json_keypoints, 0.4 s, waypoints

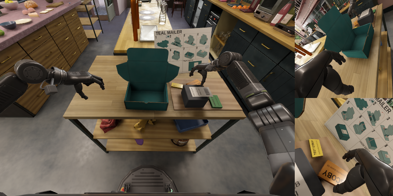R 647 -324 919, 2 1 -100, 89 46 3, 83, tips 15 -2 125, 24 96 126, 6 96 126, -10 40 66, -21 39 60. L 451 259 1004, 9 -13 -99, -64 75 -16, 73, tips 15 -3 124, 24 -90 126, 7 -90 125, -10 -40 66, -21 -39 60. Base. Head 0 49. Camera 84 1 1399, 64 0 -77, 0 -100 0
{"right": {"points": [644.3, -325.9, 1039.1, 601.4, -348.1, 917.8, 692.4, -300.4, 920.5], "thumb": [14.8, -2.0, 124.6], "index": [24.0, 95.8, 125.9], "middle": [6.4, 95.7, 125.5], "ring": [-10.1, 40.2, 66.2], "little": [-21.2, 39.5, 59.8]}, "left": {"points": [439.8, 274.8, 1122.6, 421.4, 293.9, 996.8, 480.4, 224.3, 1011.6], "thumb": [15.1, -2.7, 124.4], "index": [24.1, -90.3, 125.6], "middle": [6.7, -90.2, 125.3], "ring": [-9.9, -40.5, 66.0], "little": [-21.1, -39.0, 59.7]}, "base": [0.0, 0.0, 0.000], "head": [0.000, 0.850]}

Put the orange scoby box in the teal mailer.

{"right": {"points": [639.4, -324.7, 998.6, 594.0, -348.4, 878.5, 685.0, -300.8, 878.6], "thumb": [14.9, -1.5, 124.7], "index": [23.9, 95.0, 125.9], "middle": [6.3, 95.1, 125.5], "little": [-21.7, 39.5, 59.4]}, "left": {"points": [439.3, 274.7, 1122.9, 420.9, 293.8, 997.0, 480.1, 223.9, 1011.9], "thumb": [15.3, -2.5, 124.3], "index": [24.0, -90.4, 125.6], "middle": [6.7, -90.4, 125.3], "ring": [-9.9, -40.5, 65.3], "little": [-21.6, -38.8, 59.7]}, "base": [0.0, 0.2, 0.000], "head": [0.002, 0.849]}
